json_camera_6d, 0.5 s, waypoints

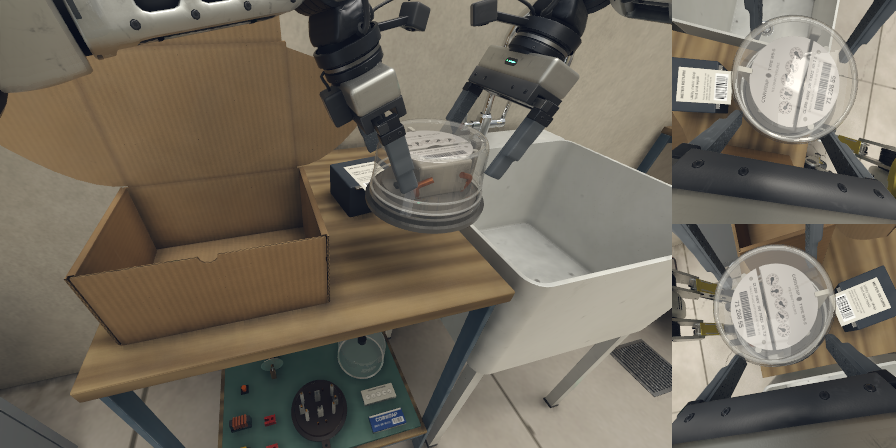R 185 -104 414, -41 78 47, -24 -59 77, 110. L 68 -85 394, 40 67 63, 24 59 -77, 110. Base. Camera 373, 0 -79 -61
{"right": {"position": [0.185, -0.104, 0.414], "rotation": [-0.880, -0.205, -0.428, -0.236, -0.593, 0.770], "gripper": 0.110}, "left": {"position": [0.068, -0.085, 0.394], "rotation": [0.887, -0.455, -0.077, 0.236, 0.589, -0.773], "gripper": 0.110}, "base": [0.000, 0.000, 0.000]}

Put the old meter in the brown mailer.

{"right": {"position": [0.072, -0.121, 0.379], "rotation": [-0.859, -0.233, -0.456, -0.245, -0.594, 0.767], "gripper": 0.110}, "left": {"position": [-0.015, -0.108, 0.362], "rotation": [0.859, -0.502, -0.103, 0.254, 0.592, -0.765], "gripper": 0.110}, "base": [0.000, 0.000, 0.000]}
